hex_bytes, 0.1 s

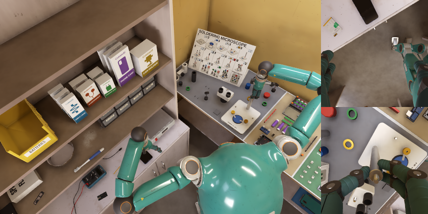R 464 1168 819, -1 100 0, -21 0 -98, 10, tips 0 -14 145, 12 13 146, -12 13 146. L -178 1145 452, 0 100 0, 98 0 19, 126, tips 0 75 145, 12 -74 147, -12 -74 147. Base. Camera 1350, -8 84 54, 100 9 0

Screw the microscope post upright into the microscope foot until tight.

8008008007F9802ABDFFF800800800800800800800800800800800800800800800000800800800800800800800800800800800800
